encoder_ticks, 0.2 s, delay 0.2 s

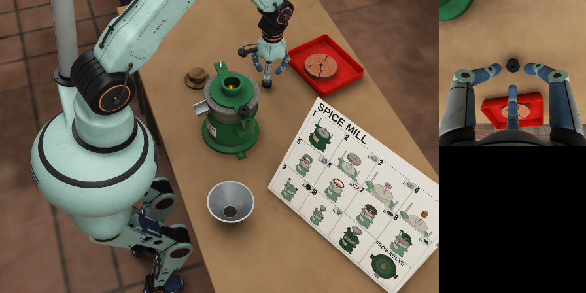R joints -14 35 103 -4 34 -42, 466 125 63, 0 0 -100, 50 86 0, 46, tips 0 -31 146, 26 15 146, -27 15 146. Torso joints 269. Base. Camera -63 -894 1275, 20 54 -82, 94 -34 0
1886,2450,3219,2005,2431,1565,46,0,-31,146,26,15,146,-27,15,146,269,0,0,2048

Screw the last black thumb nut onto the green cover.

1888,2501,3215,2001,2384,1569,46,0,-31,146,27,16,146,-27,15,146,269,0,0,2048
